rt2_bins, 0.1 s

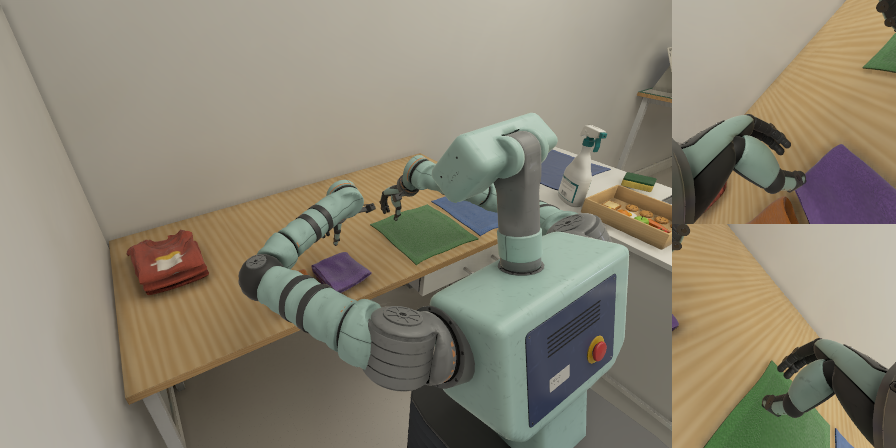R 617 -154 887, 2 -1 -100, 100 0 2, 35, tips 13 15 104, 18 64 105, 3 63 105. L 615 62 887, 2 0 -100, -100 0 -2, 35, tips 13 -15 104, 18 -63 105, 3 -63 105. Base. Camera -171 508 1523, 72 -43 -55, -53 -85 -4

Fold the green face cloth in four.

0 128 128 128 128 128 128 143 128 128 128 128 128 128 128 128 128 128 128 128 128 128 128 143 128 128 128 128 128 128 128 128 128 127 106 126
